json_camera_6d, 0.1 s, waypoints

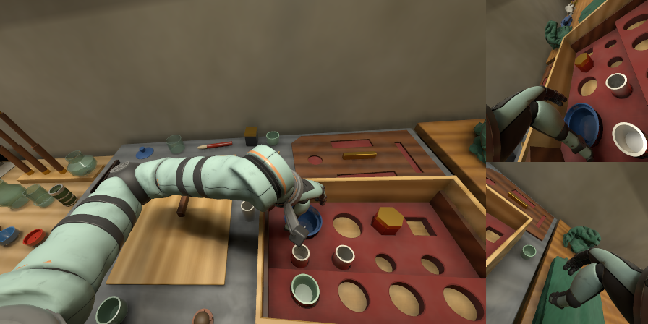R 517 99 226, 14 72 68, 41 -67 62, 46, tips 13 10 104, 18 69 105, 3 69 105. L 131 108 427, 12 71 69, -81 47 -35, 81, tips 13 11 103, 17 -88 104, 3 -90 105. Base. Head 25 28. Camera 465, -13 -72 -69
{"right": {"position": [0.517, 0.099, 0.226], "rotation": [-0.903, -0.193, 0.384, 0.408, -0.668, 0.622], "gripper": 0.046, "thumb": [0.013, 0.010, 0.104], "index": [0.018, 0.069, 0.105], "middle": [0.003, 0.069, 0.105]}, "left": {"position": [0.131, 0.108, 0.427], "rotation": [0.574, 0.518, -0.635, -0.810, 0.474, -0.346], "gripper": 0.081, "thumb": [0.013, 0.011, 0.103], "index": [0.017, -0.088, 0.104], "middle": [0.003, -0.090, 0.105]}, "base": [0.000, 0.000, 0.000], "head": [0.445, 0.486]}

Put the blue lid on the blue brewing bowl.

{"right": {"position": [0.516, 0.099, 0.225], "rotation": [-0.907, -0.187, 0.376, 0.398, -0.670, 0.627], "gripper": 0.046, "thumb": [0.013, 0.010, 0.104], "index": [0.018, 0.069, 0.105], "middle": [0.003, 0.069, 0.105]}, "left": {"position": [0.121, 0.076, 0.403], "rotation": [0.571, 0.507, -0.645, -0.812, 0.466, -0.352], "gripper": 0.081, "thumb": [0.013, 0.010, 0.103], "index": [0.017, -0.088, 0.104], "middle": [0.003, -0.090, 0.105]}, "base": [0.000, 0.000, 0.000], "head": [0.434, 0.486]}
